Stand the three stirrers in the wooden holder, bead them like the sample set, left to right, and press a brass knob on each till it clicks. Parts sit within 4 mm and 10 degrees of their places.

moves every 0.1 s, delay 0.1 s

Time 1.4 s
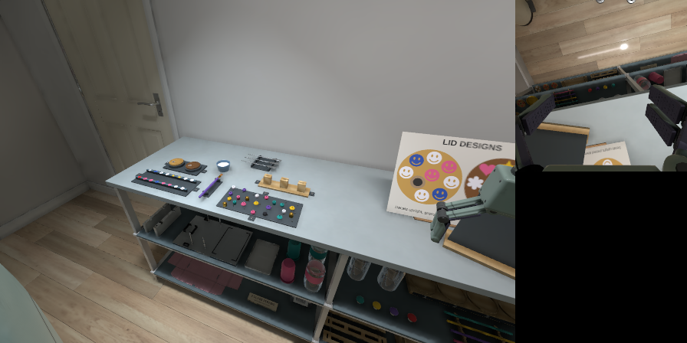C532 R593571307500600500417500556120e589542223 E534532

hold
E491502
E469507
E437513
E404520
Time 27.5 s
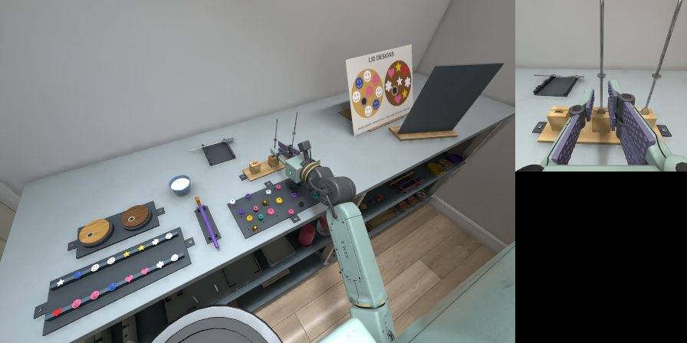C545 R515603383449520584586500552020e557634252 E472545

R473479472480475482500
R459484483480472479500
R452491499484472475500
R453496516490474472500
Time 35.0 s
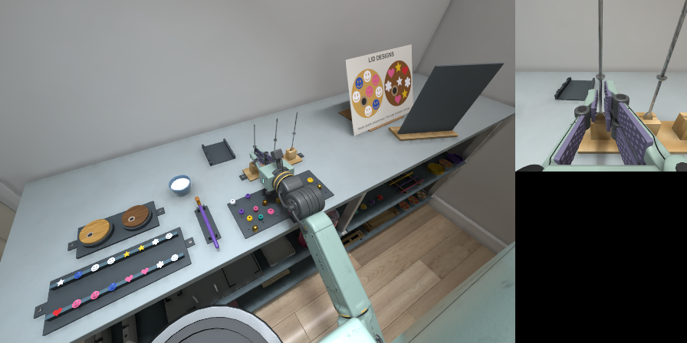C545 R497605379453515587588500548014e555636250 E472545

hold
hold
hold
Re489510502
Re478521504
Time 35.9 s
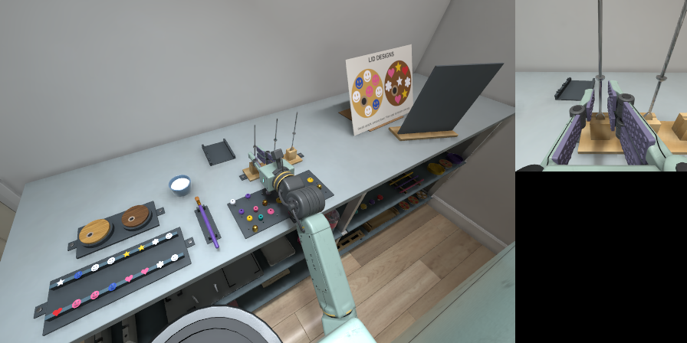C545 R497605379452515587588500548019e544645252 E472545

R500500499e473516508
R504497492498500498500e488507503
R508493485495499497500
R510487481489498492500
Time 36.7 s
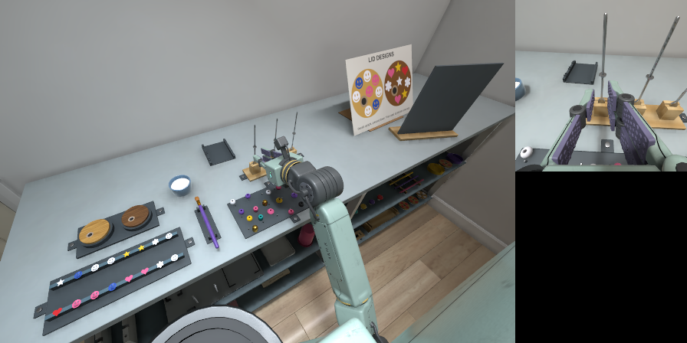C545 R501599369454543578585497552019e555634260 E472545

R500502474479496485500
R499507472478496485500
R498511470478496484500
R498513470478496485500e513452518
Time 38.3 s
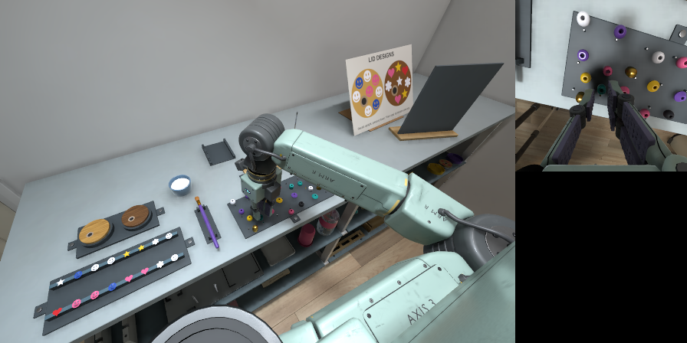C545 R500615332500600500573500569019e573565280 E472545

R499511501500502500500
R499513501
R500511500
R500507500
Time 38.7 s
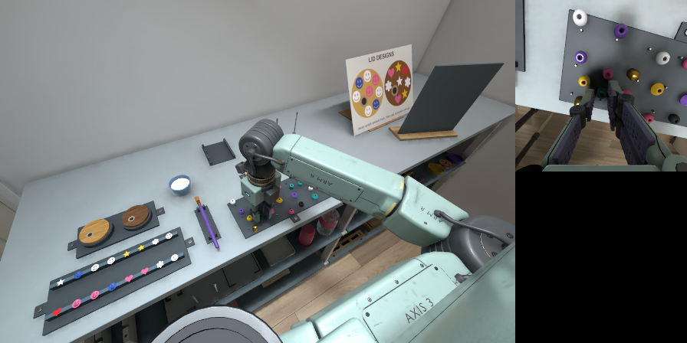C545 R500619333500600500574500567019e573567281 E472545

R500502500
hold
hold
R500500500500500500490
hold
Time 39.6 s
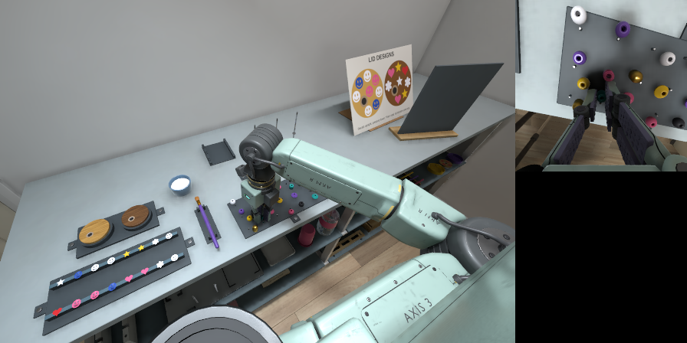C545 R500620333500600500574500567011e573568280 E472545

R500498500
R500489501
R500478504500501500500
R499469514500506500500
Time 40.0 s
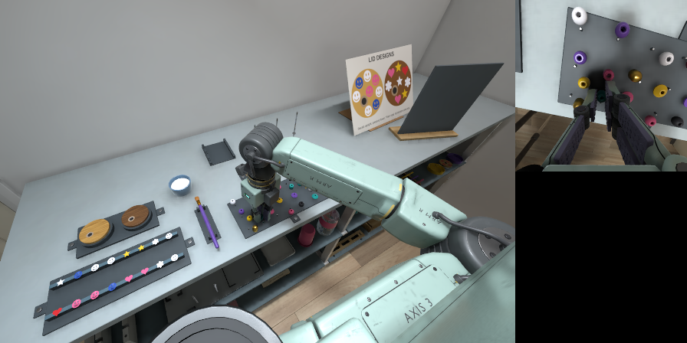C545 R500619333500600500574500567011e573567280 E472545

R498464524500511500500
R497462530500513500500e486467517
R497464531500514500500e484460514
R497463532500514500500e482464515
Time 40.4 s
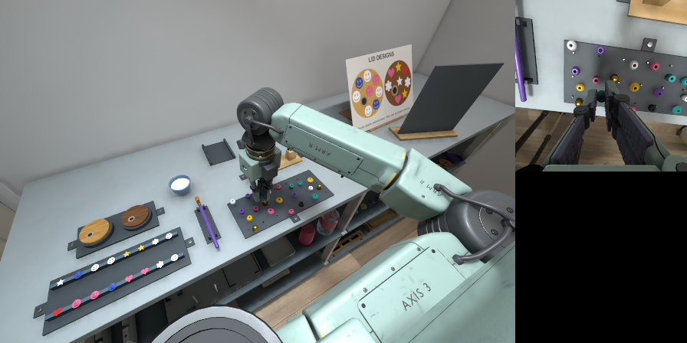C545 R499604342500600500582500557011e569556286 E472545

R497463533500514500500e482474517
R497463533501514500500
R497464533501514500500
R497464533501515500500
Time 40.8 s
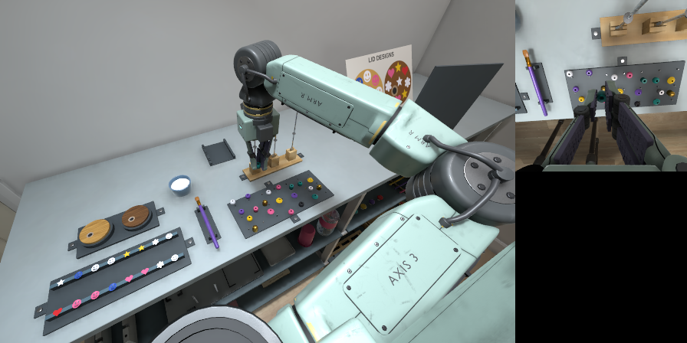C545 R498588356500600499593500538011e561544293 E472545

R497465534501515500500
R497467535501514499500e473489524
R496471535500513499500
R497479530500511500500
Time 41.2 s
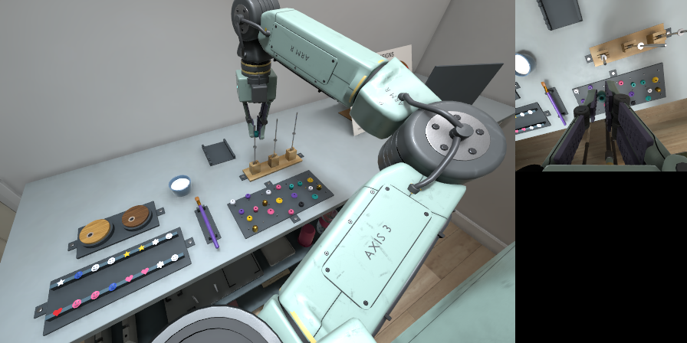C545 R497572371500600500599500517011e550537302 E472545

R498488522501508500500
R499495512
hold
hold
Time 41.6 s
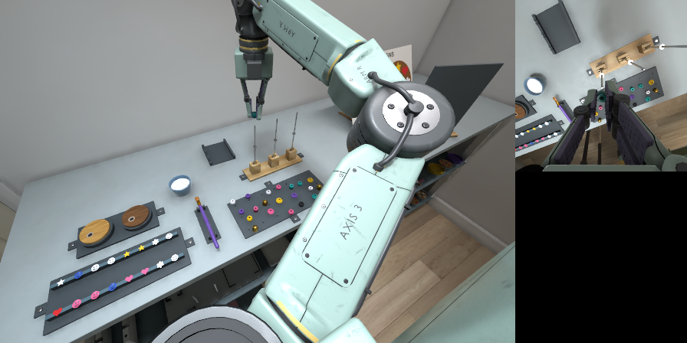C545 R495566380500600500600500505011e542534309 E472545

hold
R501509499
R501517499
R501518499
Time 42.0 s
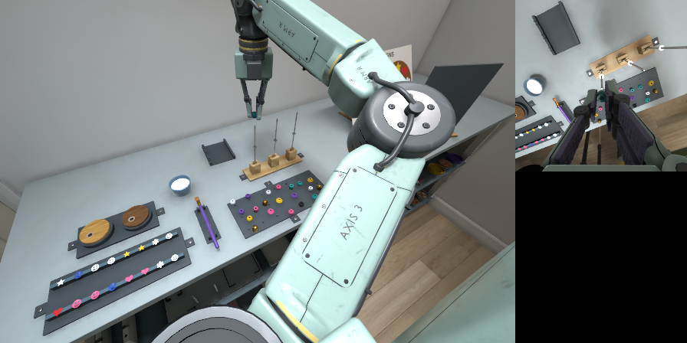C545 R495567380500600500600500505011e543535308 E472545

R500516499
R500518500
R500523501
R501531501
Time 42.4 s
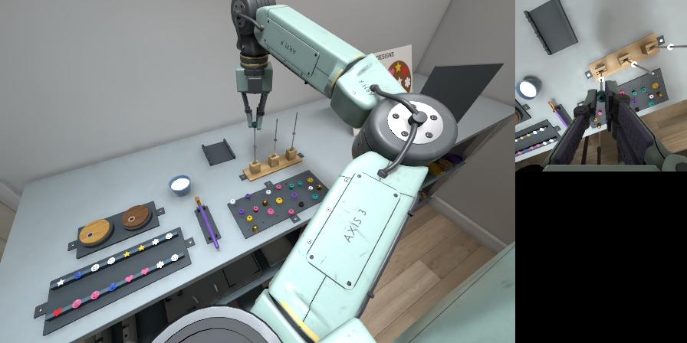C545 R496575380500600500600500505011e545538308 E472545

R500535500
R500531500
R500524500
R500513500
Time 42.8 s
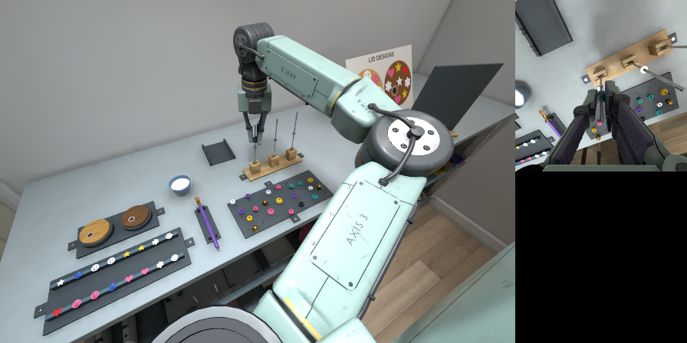C545 R496589380500600500600500505011e548544308 E472545

R500504500
R500500500
hold
R500500500500500500511
hold
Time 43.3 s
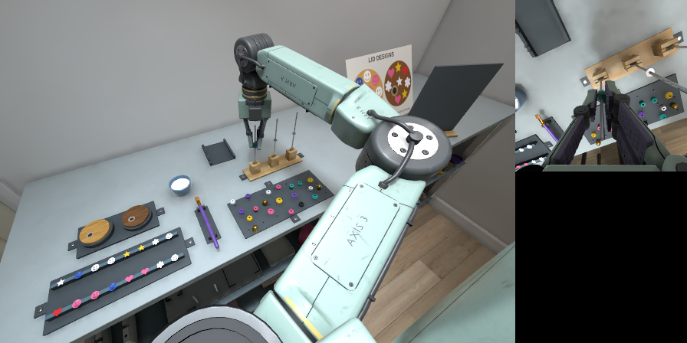C545 R496592380500600500600500505011e549546308 E472545

hold
hold
R500499499
R500492493
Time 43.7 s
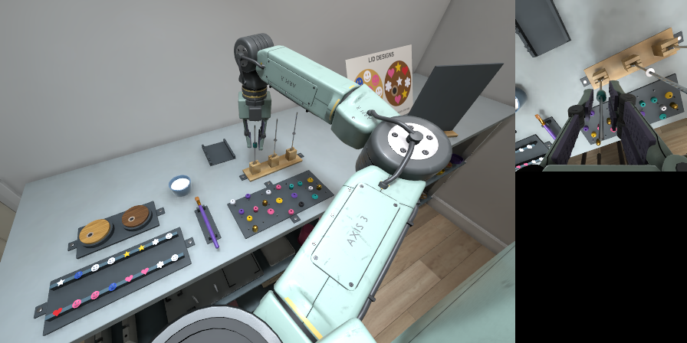C545 R496592380500600500600500505022e549546308 E472545

R501487485500501500500
R505495474500506500500
R508508467500512500500
R511519471500519500500
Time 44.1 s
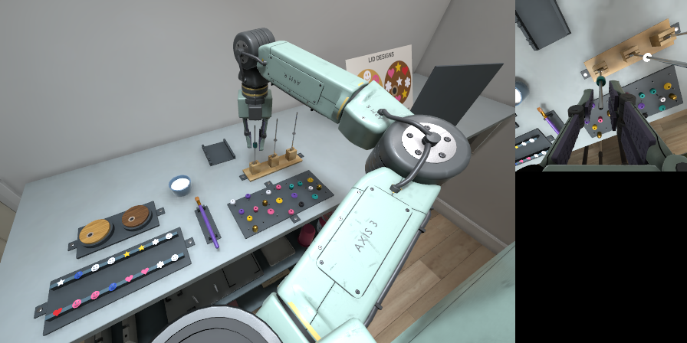C545 R497589374500600500600500501022e553544304 E472545

R512524477499524500500
R513527480499527500500
R513528481499527501500
R512529483499525501500
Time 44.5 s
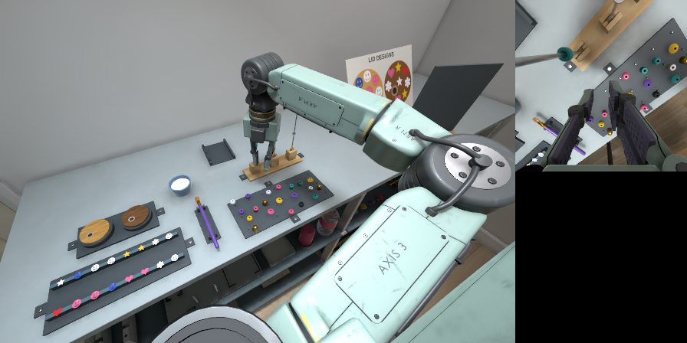C545 R502599363501600501595500468022e561545294 E472545

R510530486500522500500
R507528490500514500500
R505524494
R502514498
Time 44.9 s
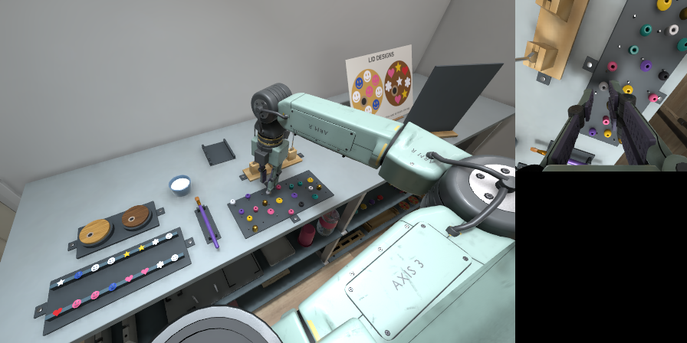C545 R506611357500600500580500440022e566548288 E472545

hold
R499500500
hold
R500501500
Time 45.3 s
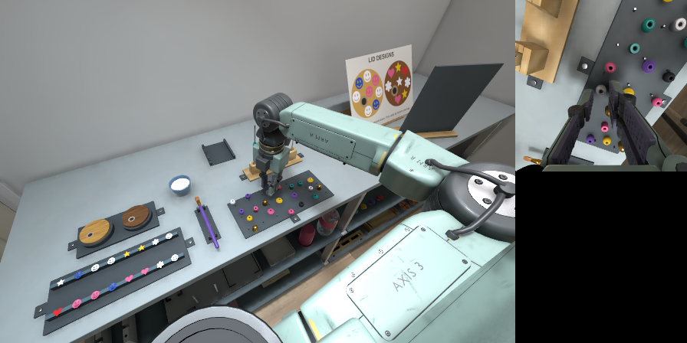C545 R506615356500600500580500440022e566549288 E472545

R500505500
R500511500
R500513500
R500511500
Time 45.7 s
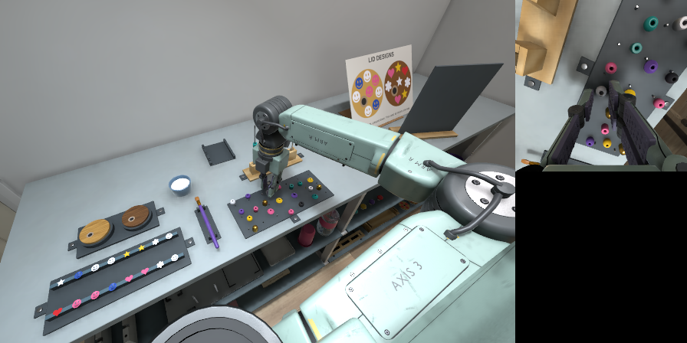C545 R506617356500600500580500440022e566550288 E472545

R500506500
hold
hold
R500500500500500500488
hold
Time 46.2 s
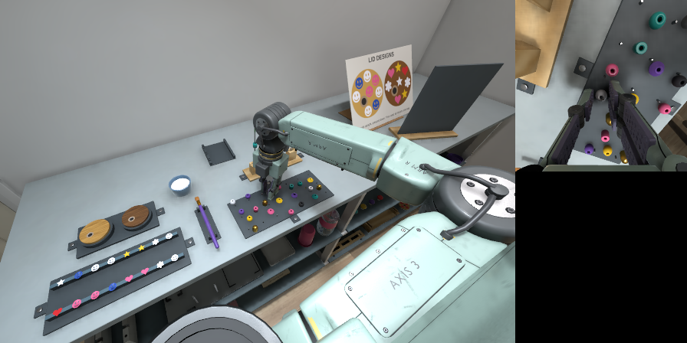C545 R506621356500600500580500440022e567552289 E472545

hold
hold
hold
hold
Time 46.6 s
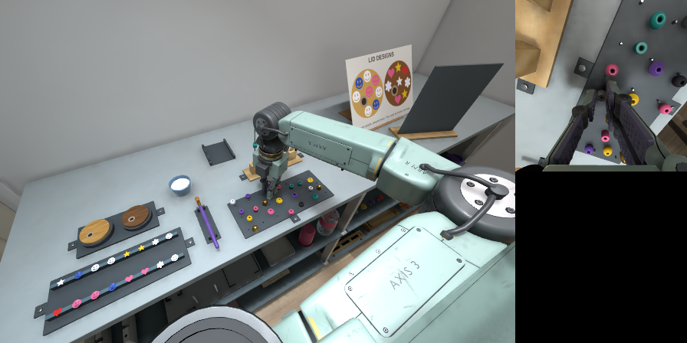C545 R506621356500600500580500440014e567552289 E472545

R500498500500500500496
R500489501500500500505e500500500
R499478502e498493500
R497467506e493484503
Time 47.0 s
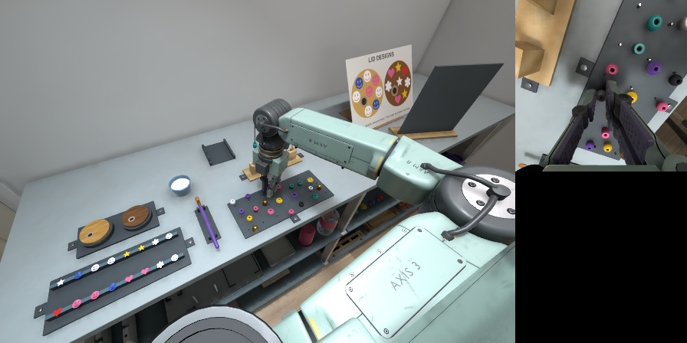C545 R506617356500600500580500440014e567552288 E472545

R495458512500499500500e489481508
R493454515500498500500e486481511
R493455516e485482512
R493454517500498499500
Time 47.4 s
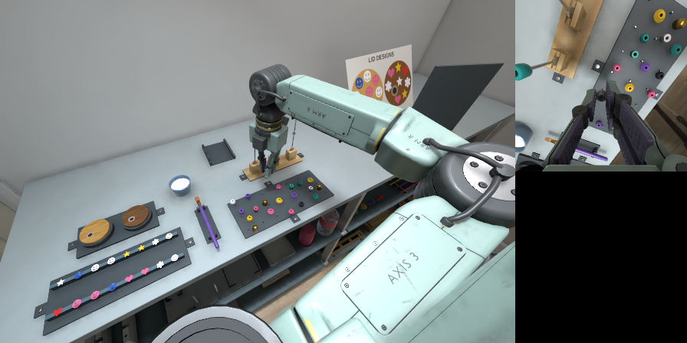C545 R504599361500600500581500441014e563544291 E472545

R493454517
R492456517500498500500e482490517
R491457518e482497521
R490459522500499500500e477494523
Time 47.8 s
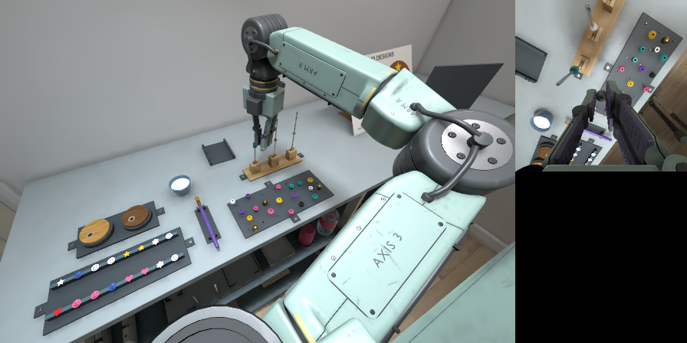C545 R501579369500600500583500444014e555537297 E472545

R489465525500499499500
R489476524500498499500
R491488520
R496497511
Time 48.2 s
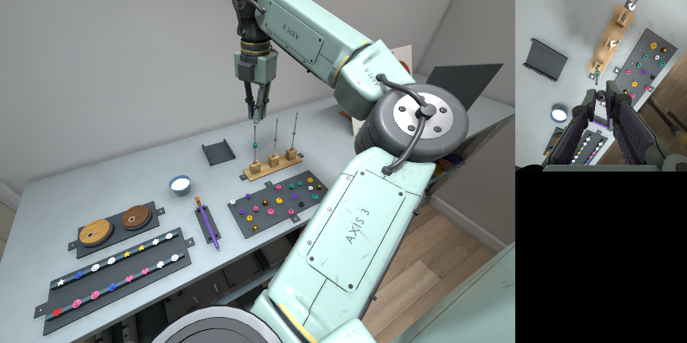C545 R496566378500600499584499445014e544534306 E472545

R499499504501500500500
hold
hold
R500509500
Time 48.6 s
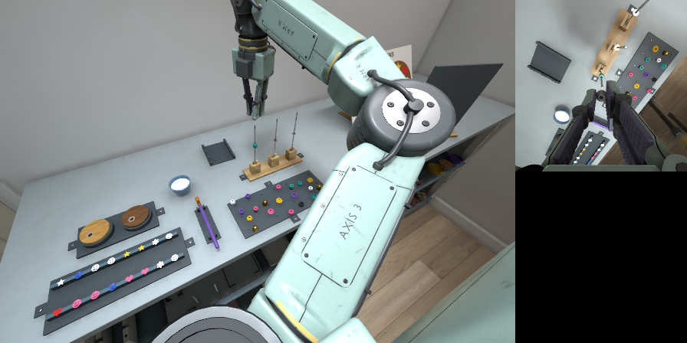C545 R495566380500600500584500445014e542533308 E472545

R501517499
R501517499
R500514500
R500515500
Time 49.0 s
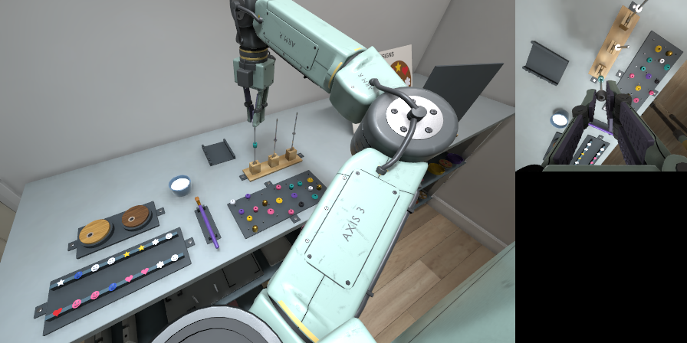C545 R496572380500600500584500445014e544536308 E472545

R500518500
R500524500
R500530501
R500528501
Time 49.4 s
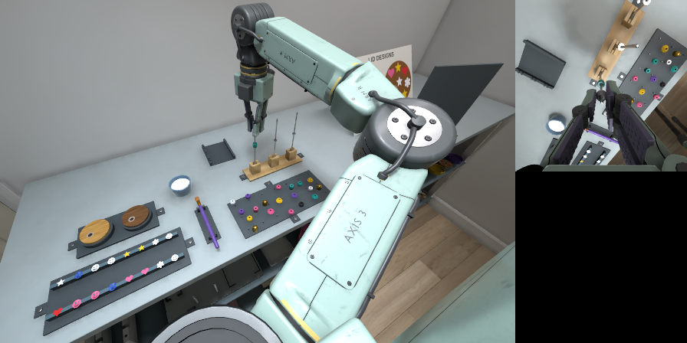C545 R496581380500600500584500445014e546539308 E472545

R499521501
R499511500
R500504500
hold
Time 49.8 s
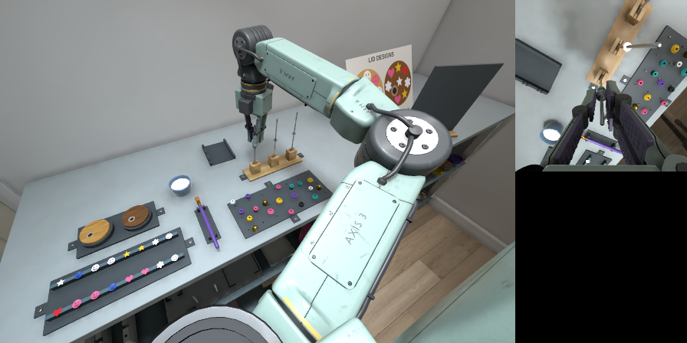C545 R495589380500600500584500445014e548543309 E472545

hold
R500500500500500500510
hold
hold
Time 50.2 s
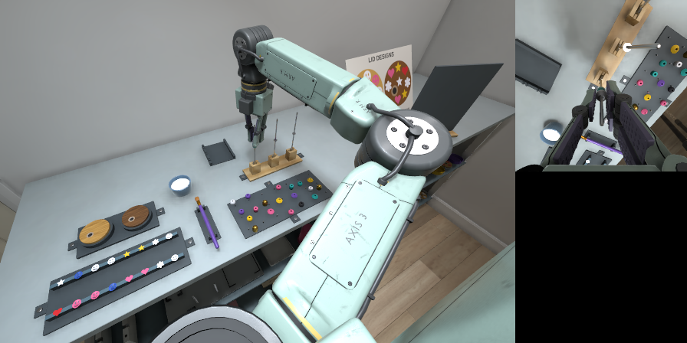C545 R496589381500600500584500445016e548544309 E472545

hold
R499499499
R497493495
R494487489
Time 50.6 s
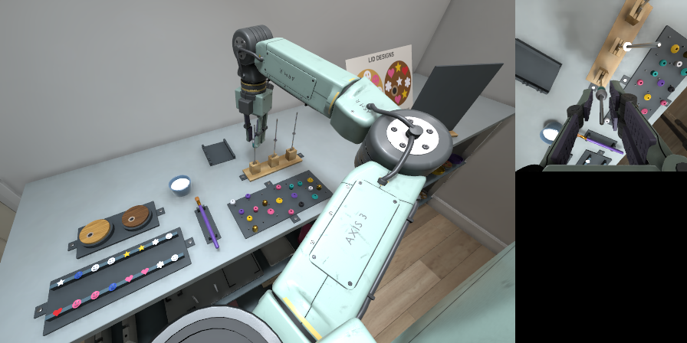C545 R495588380500600500584500445024e548543308 E472545

R492493476
R494504465500499500500
R503515461
R512522462500498501500
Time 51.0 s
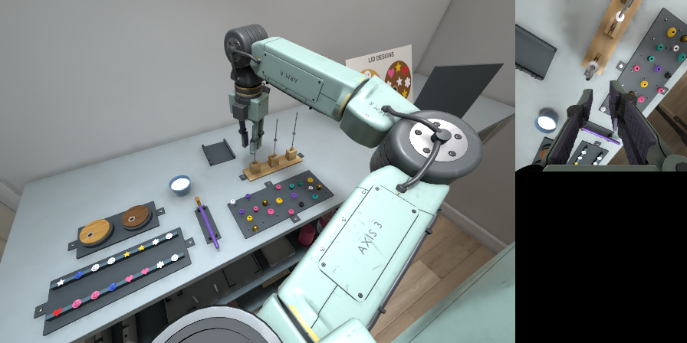C545 R493587369501600501584500446024e552541304 E472545

R517526462499498501500
R519526463499498500500
R519527463499498500500e525517469
R518527465499498500500
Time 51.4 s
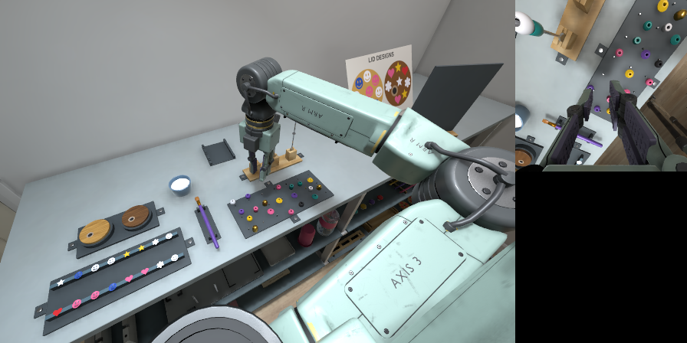C545 R500598352500600501586500448024e563546291 E472545

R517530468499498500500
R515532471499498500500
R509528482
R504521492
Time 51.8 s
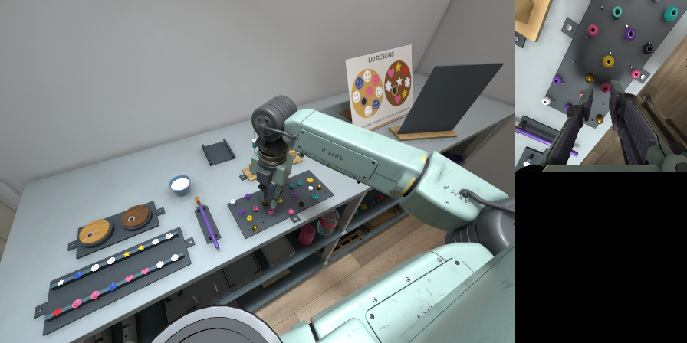C545 R507611339500600500587500451024e572553278 E472545

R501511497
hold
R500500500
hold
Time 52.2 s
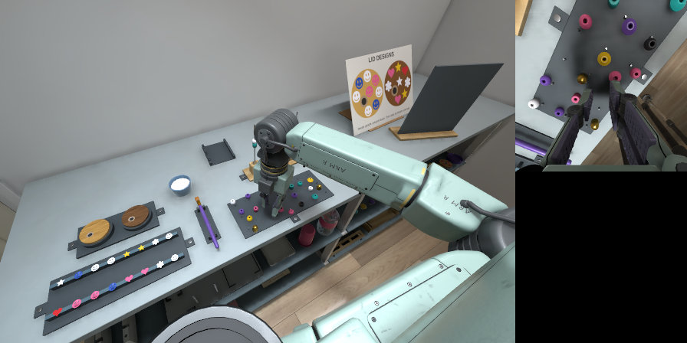C545 R507615338500600500587500451024e573556276 E472545

R501500501500499500500
R504500501500495500500
R507500502500491500500
R510500503500486500500
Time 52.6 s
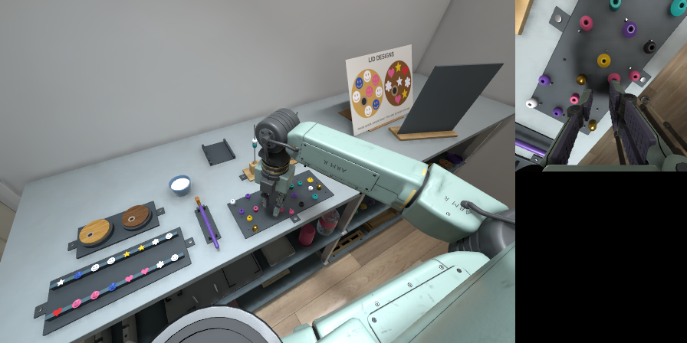C545 R509615338500600500589500455024e574556276 E472545

R512500503500482500500
R510500502500485500500
R507500501500489500500
hold
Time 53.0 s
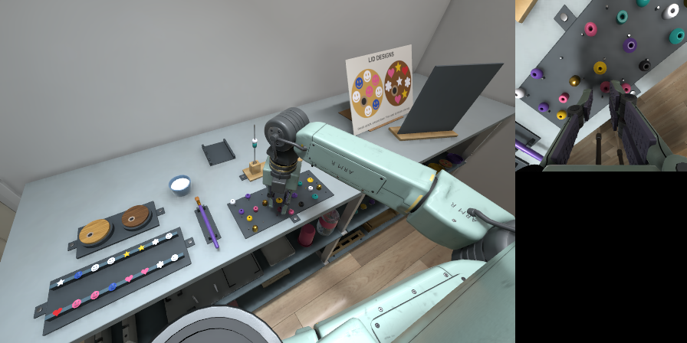C545 R513615339500600500597500476024e575558274 E472545

R501500501
R500500501500500500500
R500500500
hold
R502500500500504500500
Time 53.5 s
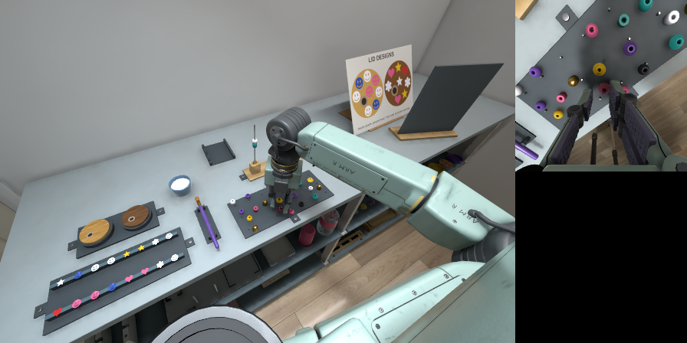C545 R513615340500600500598500479024e575559273 E472545

R503500501500508500500
R503500502500509500500
R503500502500508500500
hold
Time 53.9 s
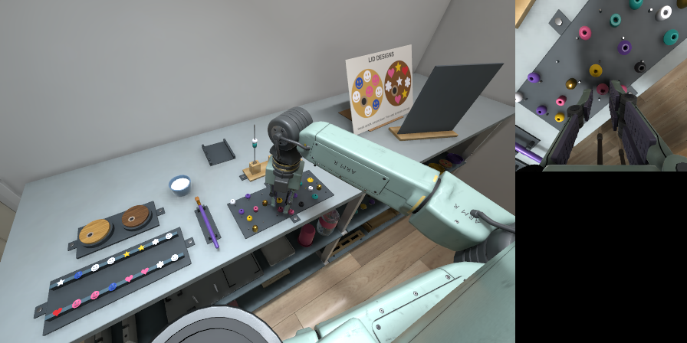C545 R514615340500600500596500471024e575558273 E472545

hold
hold
R500505500500498500500
R499511500500496500500
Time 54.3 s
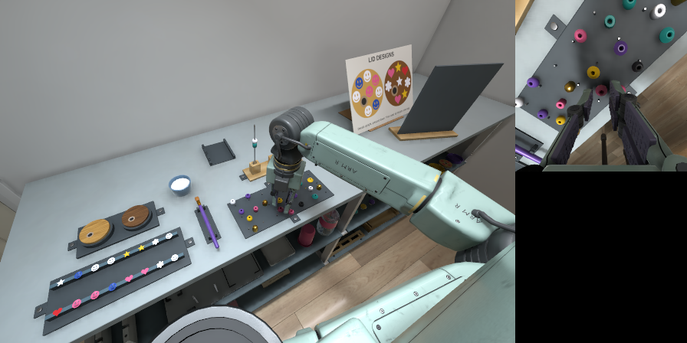C545 R515615340500600500594500467024e575558273 E472545

R499513500
R500511500
R500507500
hold
